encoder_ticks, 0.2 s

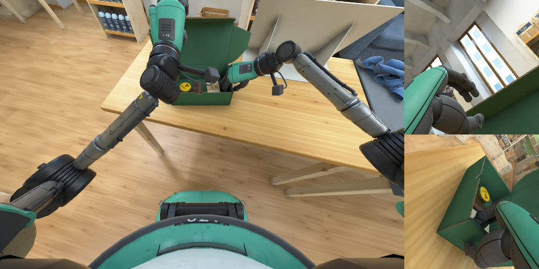R joints 59 43 -49 91 88 -61 -63, 577 -116 43, 25 10 -96, 4 99 11, 7, tips 13 39 122, 22 61 125, 7 62 125, -10 43 56, -22 42 51. L joints 41 27 -44 124 -41 -56 63, 601 51 266, 90 -6 -42, -42 4 -91, 27, tips 15 -26 124, 24 -69 126, 7 -68 125, -10 -40 64, -22 -40 57. Torso joints 158. Base. Head 0 50. Camera 173 0 456, 44 0 -90, 0 -100 0
2720,2536,1495,3083,3049,1350,1330,7,13,39,122,22,61,125,7,62,125,-10,43,56,-22,42,51,2515,2350,1543,3453,1579,1415,2763,27,15,-26,124,24,-69,126,7,-68,125,-10,-40,64,-22,-40,57,158,0,0,2048,2047,2617

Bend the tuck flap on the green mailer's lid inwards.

2722,2537,1494,3086,3048,1346,1336,13,14,31,123,23,67,125,7,67,125,-10,42,58,-22,41,53,2550,2423,1607,3503,1828,1364,2661,28,15,-26,124,23,-68,126,7,-69,125,-10,-40,65,-22,-39,59,158,0,0,2048,2049,2617
